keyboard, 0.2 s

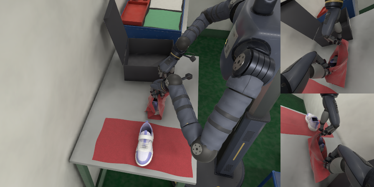R 148 922 950, 0 100 -1, -82 -1 -57, 0, tips 13 41 124, 21 51 126, 2 48 125, -13 47 122, -27 49 109. L 108 908 820, 0 100 0, 48 1 -88, 0, tips 14 -40 126, 22 -51 126, 6 -50 126, -12 -47 121, -28 -49 110. Base. Camera 1055, 0 74 68, 100 0 0

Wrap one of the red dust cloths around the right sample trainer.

R> a26 f7 w3 L> a24 f5 w3
